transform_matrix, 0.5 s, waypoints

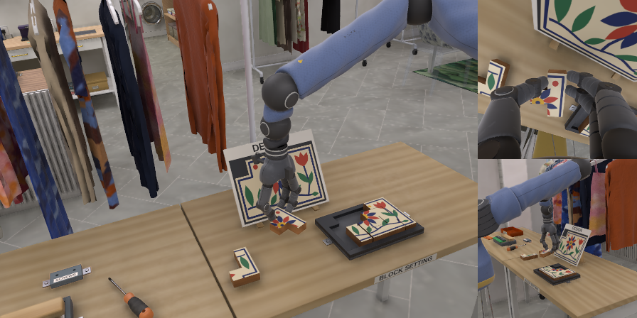R 747 -2 86, 1 -1 -100, 1 -100 1, 30, tips 0 -28 176, 15 25 178, -15 25 178. Base. Camera 102 671 764, 67 -57 -48, -67 -73 -8
matrix: 1.000 0.008 0.008 0.747 0.008 -1.000 -0.005 -0.002 0.008 0.005 -1.000 0.086; gripper: 0.030; thumb: 0.000 -0.028 0.176; index: 0.015 0.025 0.178; middle: -0.015 0.025 0.178
base: 0.000 0.000 0.000

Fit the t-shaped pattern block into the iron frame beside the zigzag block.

matrix: 0.723 0.691 0.006 0.684 0.691 -0.723 -0.004 -0.102 0.002 0.007 -1.000 0.087; gripper: 0.015; thumb: 0.000 -0.018 0.173; index: 0.015 0.017 0.176; middle: -0.015 0.017 0.176
